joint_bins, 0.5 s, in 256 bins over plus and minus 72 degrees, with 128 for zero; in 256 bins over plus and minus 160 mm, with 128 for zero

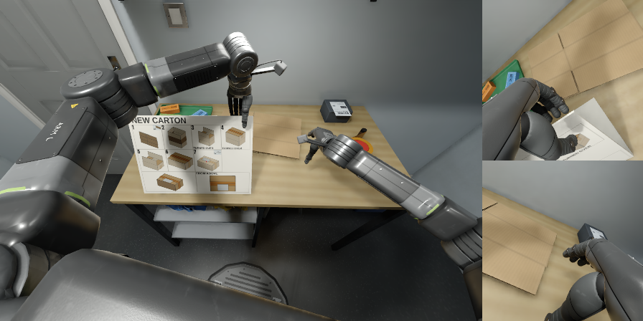R joints 55 36 -69 96 19 -58 72, 584 -124 130, 26 16 -95, 97 -5 25, 96, tips 15 -12 123, 21 106 124, 4 106 125, -13 107 122, -28 104 102. L joints 89 28 -83 82 72 -89 66, 538 121 246, -34 -7 -94, -91 -21 34, 34, tips 15 -22 124, 21 -70 125, 4 -72 125, -12 -71 122, -27 -74 109. Torso joints 380. Base. Head 14 52. Camera 67 18 645, 60 15 -79, 24 -97 0

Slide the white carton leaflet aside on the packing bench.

128 128 128 128 128 128 128 255 128 128 128 128 128 128 128 128 128 128 128 128 128 128 128 128 128 128 128 128 128 128 52 128 124 128 128 134 128 128 134 128 128 134 128 128 134 128 128 128 128 128 128 128
